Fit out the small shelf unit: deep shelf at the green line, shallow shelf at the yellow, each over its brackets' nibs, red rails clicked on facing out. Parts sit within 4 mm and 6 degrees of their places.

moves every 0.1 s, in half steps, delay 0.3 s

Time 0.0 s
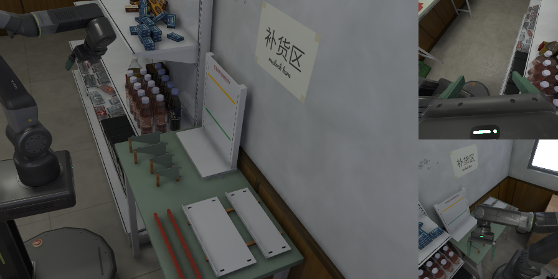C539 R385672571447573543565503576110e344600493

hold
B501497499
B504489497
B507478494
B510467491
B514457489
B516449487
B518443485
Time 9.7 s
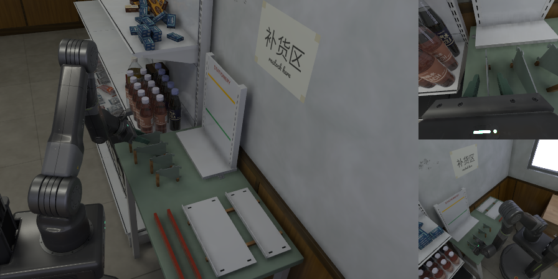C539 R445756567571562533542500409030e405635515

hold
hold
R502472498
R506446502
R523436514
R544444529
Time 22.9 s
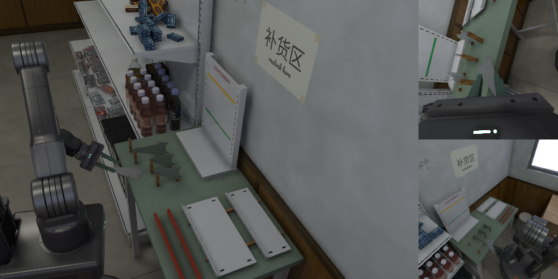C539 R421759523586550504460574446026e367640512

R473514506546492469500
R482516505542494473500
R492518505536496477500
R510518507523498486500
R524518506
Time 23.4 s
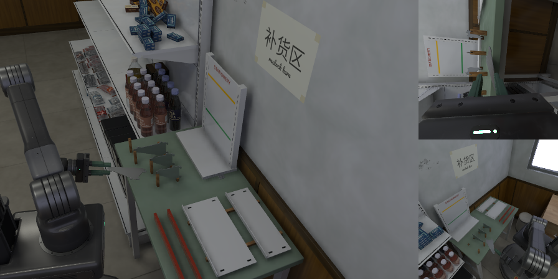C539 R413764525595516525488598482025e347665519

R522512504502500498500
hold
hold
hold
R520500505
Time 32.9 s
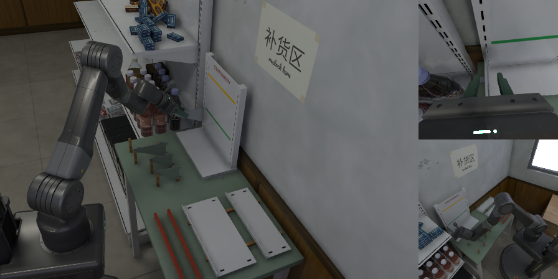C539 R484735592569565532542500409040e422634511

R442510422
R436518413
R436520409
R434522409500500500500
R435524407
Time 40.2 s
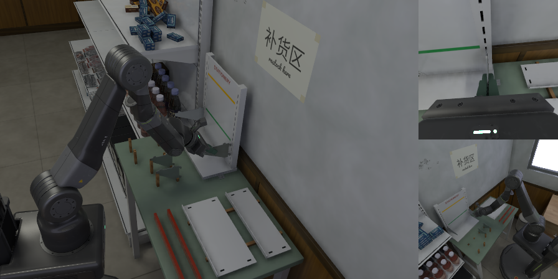C539 R519738531570564532542500409002e452621474

R508498503
R504502502
R500506500
R500508498
R500508498
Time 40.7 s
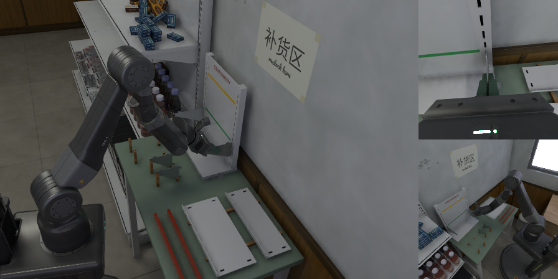C539 R522738532569564532542500409002e453622474

R498506498
R498504498
R496502498
R494500496
hold
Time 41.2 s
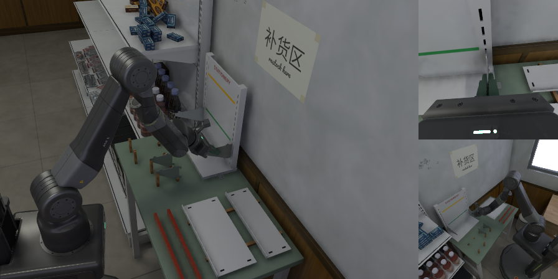C539 R522740532570564533542500409002e455624475

hold
R498498498500500500500
hold
hold
hold
R498498498500500500538
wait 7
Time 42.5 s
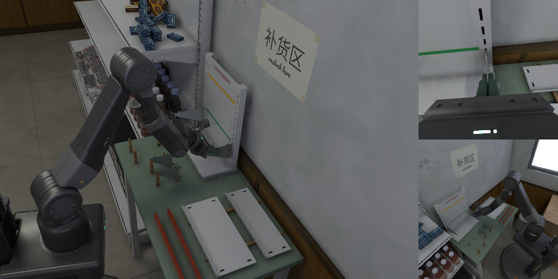C539 R522740532570563533542500409002e455624475

hold
hold
R494492498
R483472491500500502500
R469450484
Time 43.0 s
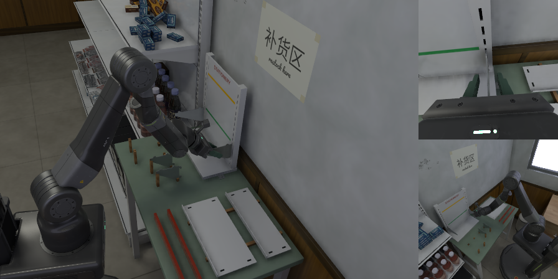C539 R522741532570564533542500409040e455624475

R459432479
R458432473500504502486
R467452457503516510500
R476480442507528517500
R483502431508538523500
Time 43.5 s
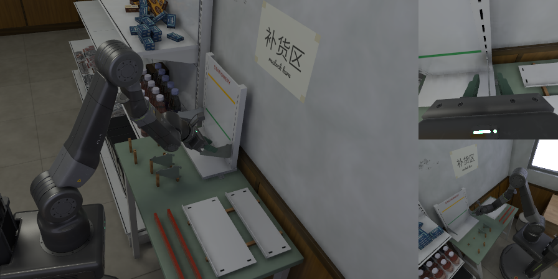C539 R516732530569564533542501409040e446617471

R486514423508544527500
R486520419510546529500
R486522419510546529500
R486522419510546527500
R484522419508548529500
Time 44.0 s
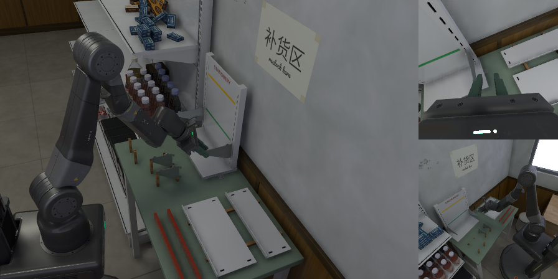C539 R510727512563575517512512401026e435610465

R482520418508548529500
R480520420508548529500
R482520420508548529500
R482520422510548529500
R482518422510546529500
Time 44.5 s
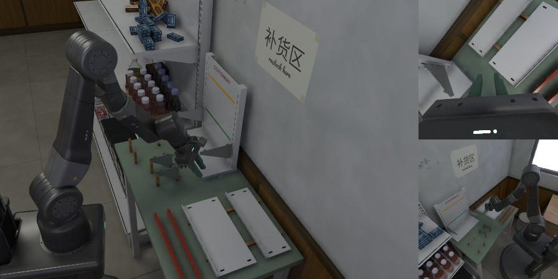C539 R506733491546589502466519408026e432608463

R481518424510546529500
R483518427510546529500
R485518431508544529500
R491526435506538525500
R500532444507532521500
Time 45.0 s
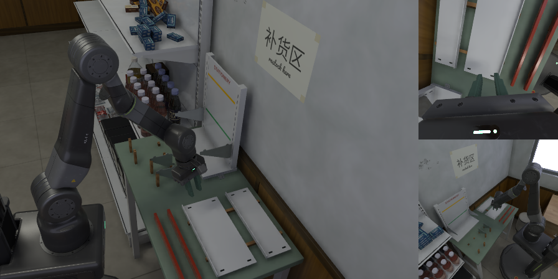C539 R501738473523597497431514429026e434608458

R505532456505522514500
R508526471501512508500
R503514486500506502500
hold
hold
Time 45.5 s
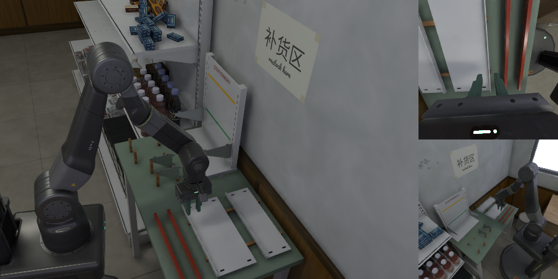C539 R500746457501600500410501457026e445611453

hold
hold
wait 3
R505516486
R512532471
R519544459500500502500
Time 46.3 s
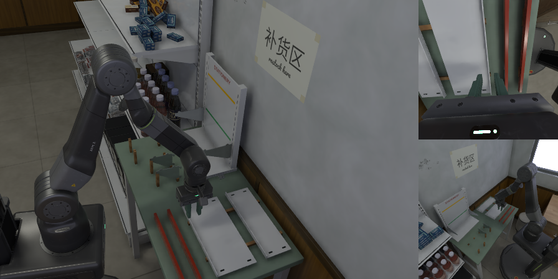C539 R501747456501600500409501458026e447612453

R519546455
R515550463
R508548475
R503538486
R500526494
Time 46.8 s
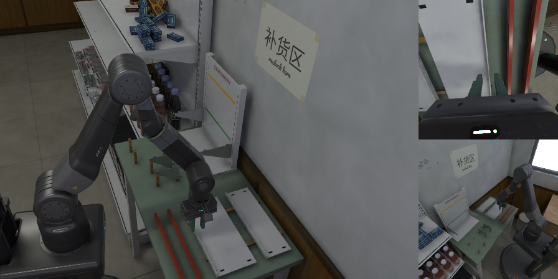C539 R505757448500600500409500458026e457617451

R498512500
hold
hold
R498498500500500500474
hold
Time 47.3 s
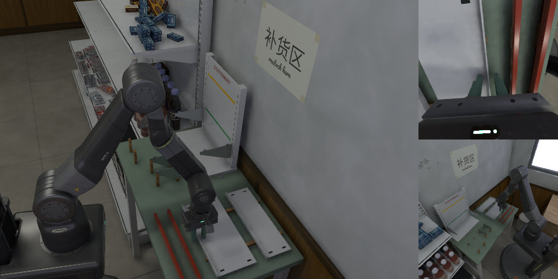C539 R506764445500600500409500458026e465623451

hold
hold
hold
hold
R498494498
R496470500
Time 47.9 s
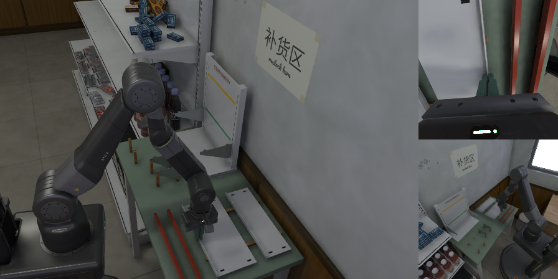C539 R506764445500600500409500458002e465623451

R494438502
R491412515
R486400529
R482402551
R481410567
R480422579502498496500
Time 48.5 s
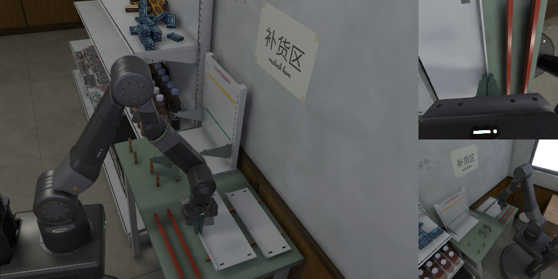C539 R505754446499600500409499458003e456616450

R480432585
R475444592
R475456600
R472468604
R472476606502500498500
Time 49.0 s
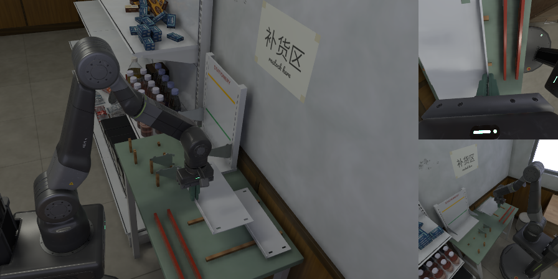C539 R500733462500600500409500458003e436607452

R472484608
R474490608
R474496608502500498500
R472500608502500496500
R472500608
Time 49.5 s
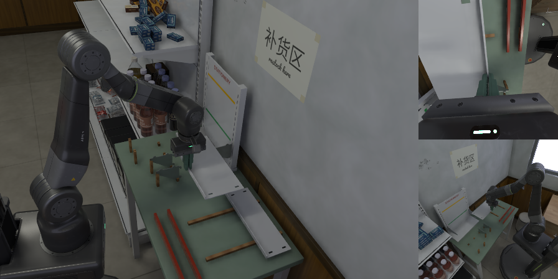C539 R493724492501600500409500458003e429606459

R472500606
R474502606
R474504606504500498500
R474502606
R478502603502500496500
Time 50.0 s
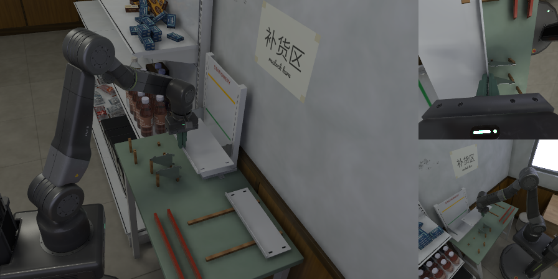C539 R485724520501600500409501458003e428610472

R499508590
R523516572
R537518545
R534512523
R520504507
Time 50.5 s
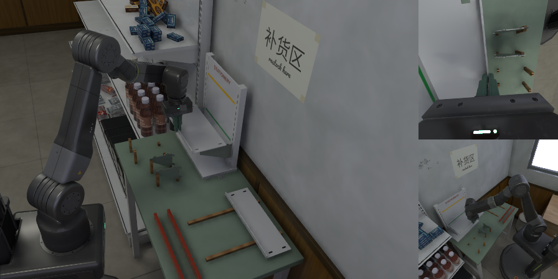C539 R480726548503600500409502458003e428618488

R506498500
hold
hold
R500496498502500498500
hold
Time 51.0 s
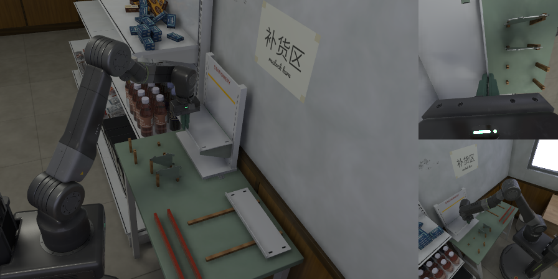C539 R487729555502600501409502458003e433624494

R500496496502500496500
R502500496
R502502498
R502506498
R500506498
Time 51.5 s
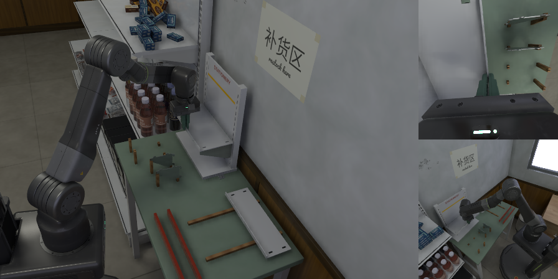C539 R487730555503600502409504458003e433623494

R498506498
R498506498
R500506498
R500504498
hold
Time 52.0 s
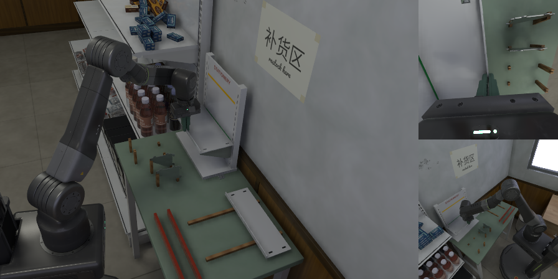C539 R488732555503600501409504458003e434624495

R498502498502500498500
hold
hold
R498498498
R498500498500500500523
R498498498
